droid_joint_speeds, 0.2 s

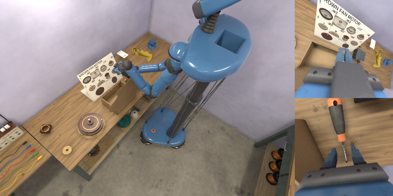R joints -39 25 54 0 -80 -141, 465 95 39, 0 0 -100, 0 -100 0, 45. L joints 19 9 132 18 -103 8, 531 299 373, 65 -10 -75, 18 -94 27, 8. Torso joints 824. Base. Camera -139 972 1380, 25 -51 -83, -81 -58 11

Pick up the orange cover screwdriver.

[0.01, 0.11, -0.49, 0.00, 0.37, -0.01, 0.52, 0.00, 0.00, 0.00, 0.00, 0.00, 0.00, 1.00, 0.000, 0.000, 0.000, 0.00]
